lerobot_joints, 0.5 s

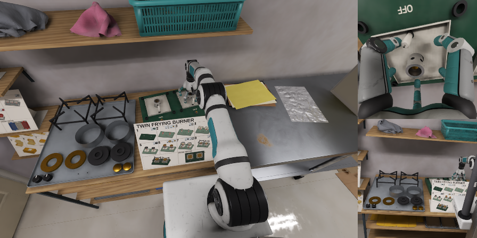R joints 1 75 38 0 66 -37, 801 -13 95, 0 0 -100, 81 58 0, 112, tips 0 -63 147, 63 -20 147, 38 53 147, -38 52 147, -63 -20 147. Torso joints 839. Base. Camera 18 177 896, 59 -8 -81, -14 -99 0
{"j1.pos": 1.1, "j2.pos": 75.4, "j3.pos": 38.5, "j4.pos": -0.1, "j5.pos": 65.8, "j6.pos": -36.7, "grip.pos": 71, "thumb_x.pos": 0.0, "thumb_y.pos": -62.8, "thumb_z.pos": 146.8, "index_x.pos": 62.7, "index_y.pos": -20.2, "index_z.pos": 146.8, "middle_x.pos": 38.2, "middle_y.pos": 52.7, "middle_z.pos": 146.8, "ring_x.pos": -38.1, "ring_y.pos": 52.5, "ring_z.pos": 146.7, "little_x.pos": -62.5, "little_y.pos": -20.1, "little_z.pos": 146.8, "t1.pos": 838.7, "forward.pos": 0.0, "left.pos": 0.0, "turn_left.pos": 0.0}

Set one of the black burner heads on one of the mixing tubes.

{"j1.pos": -3.5, "j2.pos": 56.1, "j3.pos": 65.0, "j4.pos": -0.1, "j5.pos": 58.9, "j6.pos": -31.0, "grip.pos": 56, "thumb_x.pos": 0.0, "thumb_y.pos": -67.4, "thumb_z.pos": 147.0, "index_x.pos": 42.3, "index_y.pos": -13.6, "index_z.pos": 146.8, "middle_x.pos": 25.3, "middle_y.pos": 34.9, "middle_z.pos": 146.8, "ring_x.pos": -25.2, "ring_y.pos": 35.1, "ring_z.pos": 146.7, "little_x.pos": -42.1, "little_y.pos": -13.4, "little_z.pos": 146.8, "t1.pos": 838.7, "forward.pos": 0.0, "left.pos": -0.1, "turn_left.pos": 0.0}
